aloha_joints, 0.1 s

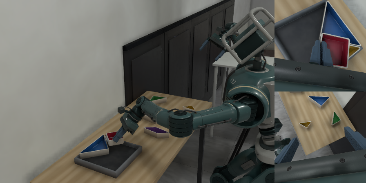R joints 11 70 50 116 -64 107 -40, 315 -380 322, 51 54 -67, 86 -36 36, 110. L joints 94 52 -101 98 -131 80 90, 587 354 92, 52 42 -74, 62 -79 0, 3. Torso joints 304. Base. Camera -2 1430 841, 37 -84 -39, -92 -39 -3
[1.641, 0.915, -1.767, 1.707, -2.290, 1.389, 1.579, 0.03, 0.184, 1.223, 0.881, 2.024, -1.115, 1.867, -0.699, 1.00, 0.304, 0.000, 0.000, 0.000]

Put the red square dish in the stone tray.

[1.622, 0.925, -1.773, 1.726, -2.310, 1.382, 1.601, 0.00, 0.184, 1.222, 0.882, 2.024, -1.115, 1.868, -0.699, 1.00, 0.304, 0.000, 0.000, 0.000]
